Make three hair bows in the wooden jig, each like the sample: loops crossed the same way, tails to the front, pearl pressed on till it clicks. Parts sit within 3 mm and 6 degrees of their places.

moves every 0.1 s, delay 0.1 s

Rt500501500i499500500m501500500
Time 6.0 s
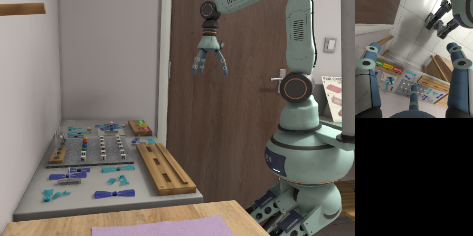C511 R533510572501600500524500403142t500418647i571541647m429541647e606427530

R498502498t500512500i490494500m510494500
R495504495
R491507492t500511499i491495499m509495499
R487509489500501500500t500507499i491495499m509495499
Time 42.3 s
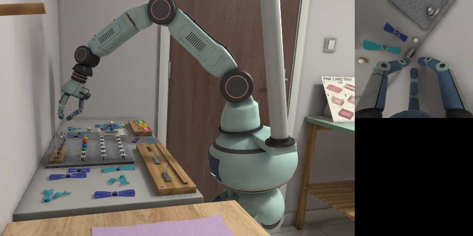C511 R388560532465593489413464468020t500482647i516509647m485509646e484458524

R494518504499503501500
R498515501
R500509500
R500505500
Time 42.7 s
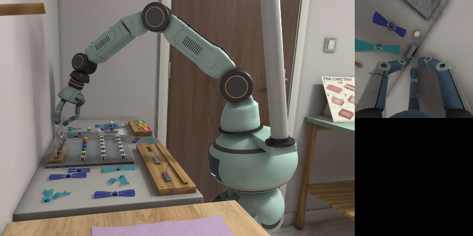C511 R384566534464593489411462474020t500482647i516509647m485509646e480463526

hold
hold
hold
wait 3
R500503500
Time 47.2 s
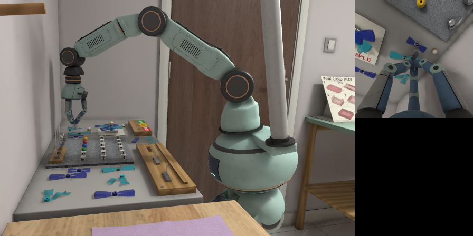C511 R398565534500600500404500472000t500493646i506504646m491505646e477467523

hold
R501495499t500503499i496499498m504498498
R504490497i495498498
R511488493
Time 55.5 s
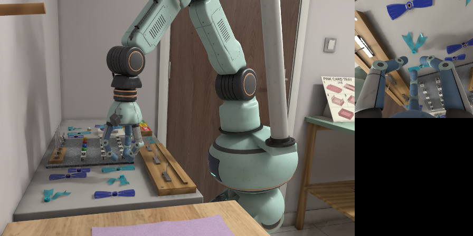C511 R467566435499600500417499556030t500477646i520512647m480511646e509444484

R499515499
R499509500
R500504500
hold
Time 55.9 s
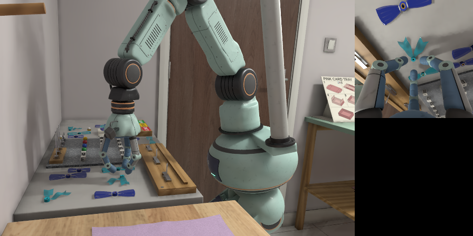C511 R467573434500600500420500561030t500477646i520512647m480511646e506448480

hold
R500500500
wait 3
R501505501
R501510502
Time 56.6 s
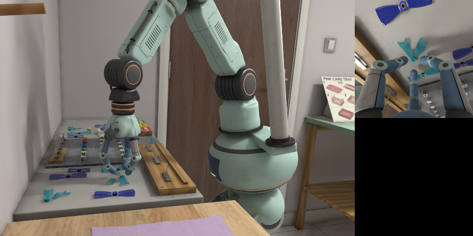C511 R467573434500600500420500560030t500477646i520512647m480511646e505448480

R501510501
R500508500
hold
hold
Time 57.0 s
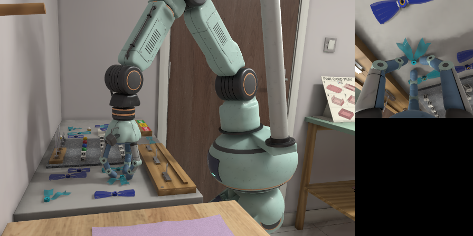C511 R467577434500600500420500560030t500477646i520512646m480511646e504449479

Rm500500501
hold
Rt500500501
hold
Rt500505500i496498500m504498500
Rt500505500
Rt500506500
Rt500505500i496498500m504498500
Rt500506500i496498500m504498500
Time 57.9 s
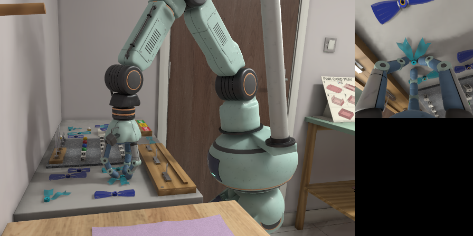C511 R467577434500600500420500560023t500480647i517510646m483510646e504449479

Rt500506499i496498500m504498500
Rt500506499i496497500m504498500
Rt500507499i495496500m504498500
Rm504497500
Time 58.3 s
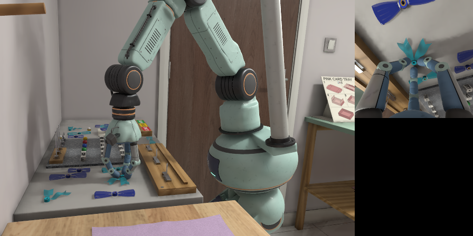C511 R467577434500600500420500560016t500484647i514509647m488507646e504449479

Rt500507499i494496499m504497500
Rt500508499i493495499m504497500
Rm505498500
Rt500509498i492495498m505498500
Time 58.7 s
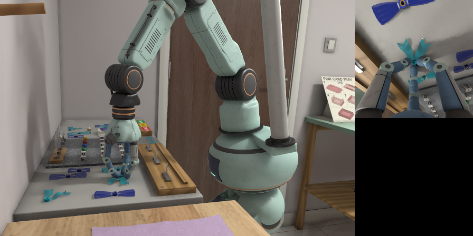C511 R467576434500600499420500560010t500486649i513508648m492504647e504449479

Rm501499499
Rt500506497i494496497m502499499
Rm502499498
Rm502499499
hold
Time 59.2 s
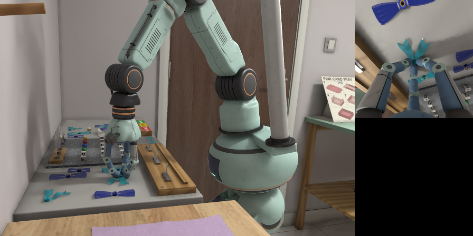C511 R467576434499600499420500560007t500487649i512508649m494504647e505449479

hold
Rt500503499i498498499m501500500
R501503501t500499500i500500501m501500500
Rt500497500i502501500m498501500
R500503501t500495500i504502500m496502500
Rt500491499i509505499m489506499
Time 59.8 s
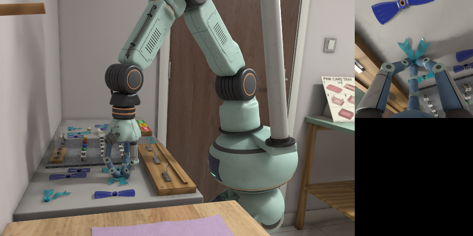C511 R467576434500600500420500560008t500486649i512508649m493504647e505449480

Rt500487499i512507499m487507500
Rt500487499i512506499m490506500
Rt500490499i510505499
hold
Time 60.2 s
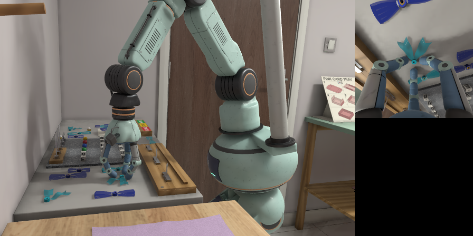C511 R467577434500600500420500560030t500476646i521513647m483510646e504449479

R500497500t500501500i500499500
R500492500t500512496i485491494m513493493
R500487500t500526489i468481482m529483480
R500485500t500534479i459477467m539477464
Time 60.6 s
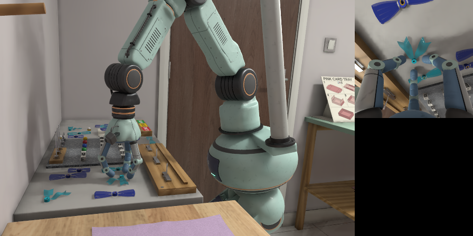C511 R467575434500600500420500560032t500475645i522513645m483510646e505449480

R500487500t500495503i504503504m493504504
R500492500t500487508i513510509m483511510
R500500500i513510509
R500506500
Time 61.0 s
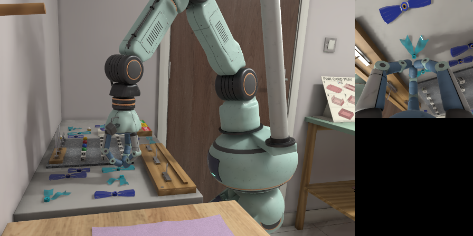C511 R467570434500600500420500560010t500484644i511506642m491504641e507446482

R500508500t500499500
R500506500
R500504500t500499499
Rt500499500
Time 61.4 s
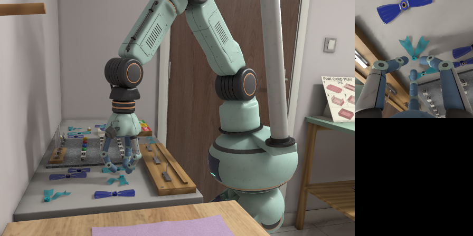C511 R467573434500600500420500560029t500478647i520511647m480511646e506447481

hold
hold
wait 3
R500505500500501500500
R500509499
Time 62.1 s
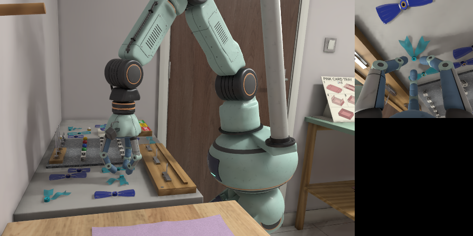C511 R467573434500600500420500561030t500477646i520511647m480511646e506448481

R499510499500501500500
R499508500
R500504500
hold
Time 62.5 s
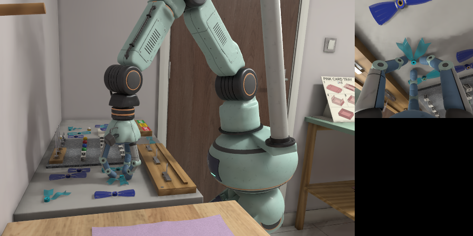C511 R467577434500600500421500562030t500477646i520511646m480511646e504450479

Rt500505500i496498500m504498500
hold
hold
Rt500505500i496497500m504498500
Ri496497500m504498500
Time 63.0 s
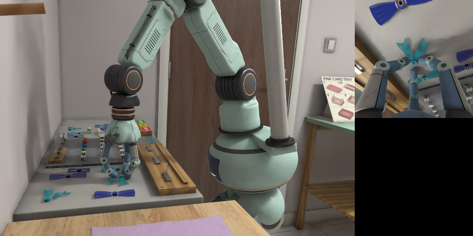C511 R467577434500600500421500562023t500481646i517510647m483509646e504450479

Rt500505500i496497500m504498500
Rt500505500i495497500m504498500
Rt500506499i494497499m504498500
Rt500507499i494496499m504498500
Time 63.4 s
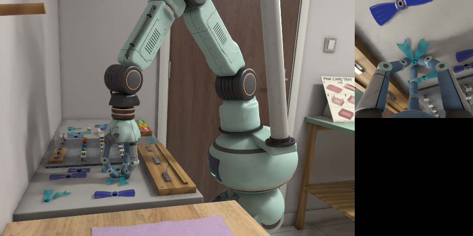C511 R467576434500600500421500562016t500485647i515509648m487507646e504449479

Rt500507499i493495499m504498500
Rt500507499m504498500
Rt500508498i492495498m504497500
Rt500509498i491494498m504497500
